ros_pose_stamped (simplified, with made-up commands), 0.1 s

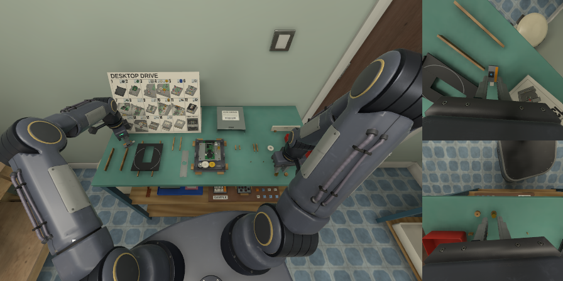R 282 -389 52, 0 0 -100, 16 99 0, 21. L 621 253 39, 0 1 -100, 94 34 0, 19. Base. Head -15 54. Camera 44 -19 723, 56 -15 -81, -26 -97 0
right_pose: {position: {x: 0.2824, y: -0.3886, z: 0.0518}, orientation: {x: 0.081, y: 0.997, z: -0.001, w: 0.001}}
right_gripper: {position: 0.0212}
left_pose: {position: {x: 0.6209, y: 0.2533, z: 0.0395}, orientation: {x: -0.575, y: -0.818, z: -0.002, w: 0.002}}
left_gripper: {position: 0.0193}
base: {forward: 0.0000, left: 0.0000, turn_left: 0.000}
head: {pan: -0.259, tilt: 0.950}

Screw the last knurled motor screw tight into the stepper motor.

right_pose: {position: {x: 0.2824, y: -0.3885, z: 0.0497}, orientation: {x: 0.025, y: 1.000, z: -0.001, w: 0.001}}
